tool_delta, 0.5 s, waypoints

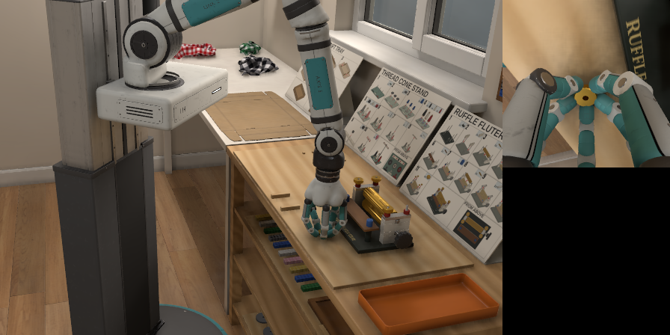R 204 768 1363, 0 100 0, 52 -1 -85, 19, tips 0 -19 146, 18 -5 146, 10 13 146, -9 14 146, -17 -6 147. Base. Camera 792, 1 40 92, 100 -3 0

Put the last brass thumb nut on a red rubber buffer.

R503503459500500492485t500513493i482505490m490486490r511484489l518507489 B500500500
